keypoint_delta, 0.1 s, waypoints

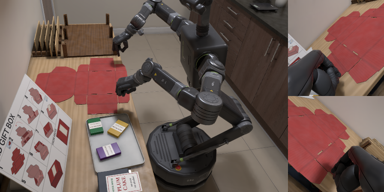R -95 783 1336, -7 99 -9, -92 -10 -38, 0, tips 21 45 80, 17 48 124, 6 44 74, -10 40 66, -22 39 60. L -43 782 955, -9 99 7, 99 10 -12, 0, tips 21 -44 80, 18 -48 125, 6 -44 74, -10 -40 66, -23 -39 60. Base. Camera 853, 5 63 77, 100 -7 0

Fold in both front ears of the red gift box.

R503522491498500498498500498t500500500i500500500m499500500r500500500l500500501 L501522501498500502498500502t501500500i499500500m500500500r500500500l500500501 B500500500
